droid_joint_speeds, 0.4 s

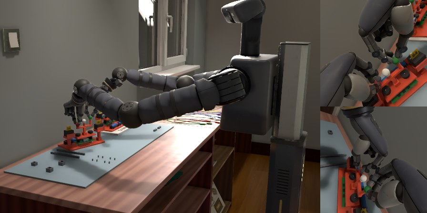R joints 74 2 -55 47 60 -55 -8, 741 46 148, 13 11 -99, 73 66 17, 3, tips 15 39 123, 24 58 125, 6 55 125, -10 41 62, -21 40 56. L joints 68 18 -48 54 62 -57 -9, 759 116 125, 11 -14 -98, -85 50 -17, 2, tips 16 -40 123, 24 -54 125, 6 -59 126, -10 -41 62, -21 -40 56. Torso joints 611. Base. Camera -279 1439 551, 43 -88 -21, -90 -44 2

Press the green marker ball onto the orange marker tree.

[0.01, 0.00, 0.00, 0.01, 0.00, -0.01, 0.01, 1.00, 0.000, 0.000, 0.000, -0.001, -0.002, 0.001, 0.000, 0.000, 0.000, 0.000, 0.002, -0.006, -0.001, 0.000, -0.003, 0.02, 0.00, 0.00, 0.02, 0.00, -0.03, 0.02, 1.00, 0.000, -0.013, -0.005, -0.002, 0.005, -0.002, -0.001, 0.006, -0.002, -0.002, -0.001, -0.006, -0.001, 0.000, -0.006, 0.000, 0.000, 0.000, 0.000]
